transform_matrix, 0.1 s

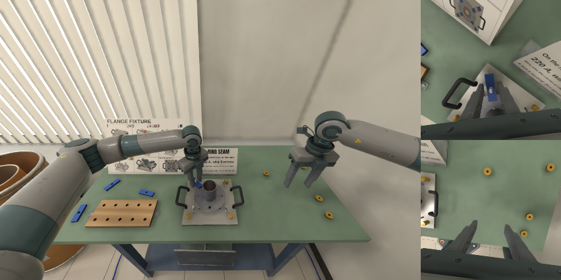R 488 -339 294, 0 0 -100, 0 -100 0, 70. L 573 69 199, 0 0 -100, 71 -70 0, 36. Base. Head 0 35. Camera 144 -2 751, 81 0 -58, 0 -100 0
right matrix: 1.000 -0.001 0.001 0.488 -0.001 -1.000 0.004 -0.339 0.001 -0.004 -1.000 0.294; gripper: 0.070
left matrix: 0.705 0.709 0.002 0.573 0.709 -0.705 -0.001 0.069 0.001 0.002 -1.000 0.199; gripper: 0.036
base: 0.000 0.000 0.000
head: 0.000 0.619

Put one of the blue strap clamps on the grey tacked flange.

right matrix: 1.000 -0.001 0.001 0.488 -0.001 -1.000 0.003 -0.339 0.001 -0.003 -1.000 0.294
left matrix: 0.705 0.709 0.003 0.573 0.709 -0.705 -0.001 0.069 0.002 0.003 -1.000 0.198; gripper: 0.037
